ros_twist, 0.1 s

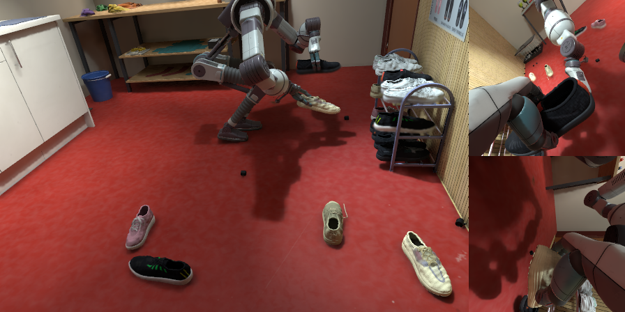R 477 -166 299, 77 0 -64, 0 100 0, 66, tips 21 13 153, 31 103 155, 6 97 154. L 521 -63 493, 14 1 -99, -1 100 1, 66, tips 21 -15 153, 30 -99 154, 6 -102 155. Base. Camera 364 -2139 1109, -17 84 -51, 98 14 -11

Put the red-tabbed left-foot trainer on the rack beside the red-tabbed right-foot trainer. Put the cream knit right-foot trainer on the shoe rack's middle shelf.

right_twist: {linear: {x: 0.000, y: 0.000, z: 0.000}, angular: {x: 0.00, y: 0.00, z: 0.00}}
right_gripper: {position: 0.051}
right_thumb: {thumb_x: 0.000, thumb_y: 0.000, thumb_z: 0.000}
right_index: {index_x: 0.000, index_y: 0.000, index_z: 0.000}
right_middle: {middle_x: 0.000, middle_y: 0.000, middle_z: 0.000}
left_twist: {linear: {x: 0.000, y: 0.000, z: 0.000}, angular: {x: 0.00, y: 0.00, z: 0.00}}
left_gripper: {position: 0.051}
left_thumb: {thumb_x: 0.000, thumb_y: 0.000, thumb_z: 0.000}
left_index: {index_x: 0.000, index_y: 0.000, index_z: 0.000}
left_middle: {middle_x: 0.000, middle_y: 0.000, middle_z: 0.000}
cmd_vel: {linear: {x: 0.125, y: -0.016}, angular: {z: -0.16}}
